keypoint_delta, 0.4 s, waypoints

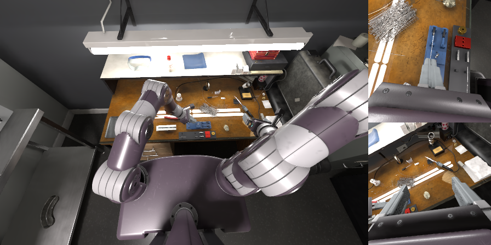R 354 589 337, 15 62 77, 96 9 -25, 94. L 66 821 453, 64 77 2, 3 -1 -100, 0. Base. Camera 867, 0 88 47, 100 0 0

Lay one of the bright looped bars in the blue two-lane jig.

R500500500 L499505500500499505501499496 B500500500
